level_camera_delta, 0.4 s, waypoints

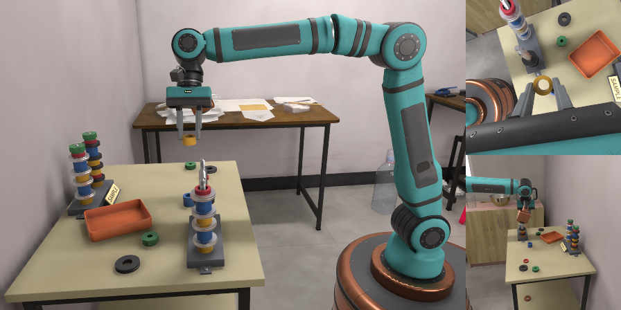R -113 268 854, 0 92 -40, -100 0 0, 33. Camera 489, 0 35 94, 100 1 0

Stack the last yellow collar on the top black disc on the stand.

R537486422499500500490
